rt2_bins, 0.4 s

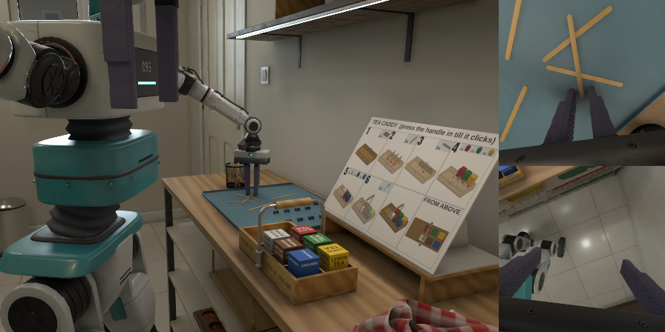R 288 -359 417, 0 0 -100, 0 -100 0, 128. L 302 632 16, 0 0 -100, -98 19 0, 20. Base. Camera 454 -798 432, -11 97 -21, 99 11 1

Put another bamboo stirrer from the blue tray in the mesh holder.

0 128 128 128 128 128 128 0 128 128 128 128 128 128 255 128 128 128
